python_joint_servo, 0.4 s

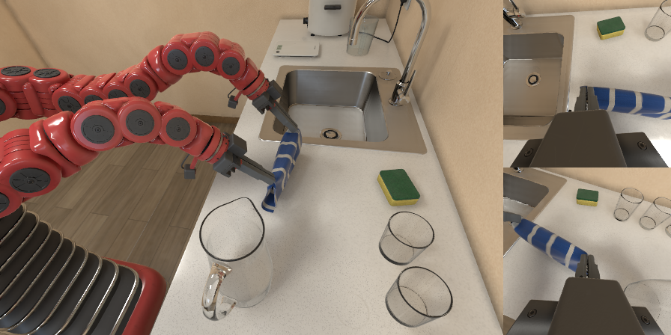R joints -5 29 -20 3 -23 -20 32, 788 211 983, 66 20 -72, 29 -96 0, 1. L joints 40 25 -13 10 1 -27 -12, 821 402 981, 61 5 -79, 8 -100 0, 2. Torso joints 651. Camera 866 -160 1418, -20 66 -72, 97 21 -8
right.servo_j([-0.085, 0.511, -0.347, 0.047, -0.404, -0.352, 0.551])
right.gripper.move(0.001)
left.servo_j([0.699, 0.438, -0.227, 0.182, 0.016, -0.470, -0.212])
left.gripper.move(0.002)
torso.move(0.651)

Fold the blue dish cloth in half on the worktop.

right.servo_j([-0.113, 0.535, -0.312, 0.019, -0.330, -0.326, 0.519])
right.gripper.move(0.000)
left.servo_j([0.692, 0.453, -0.224, 0.166, 0.024, -0.462, -0.194])
left.gripper.move(0.000)
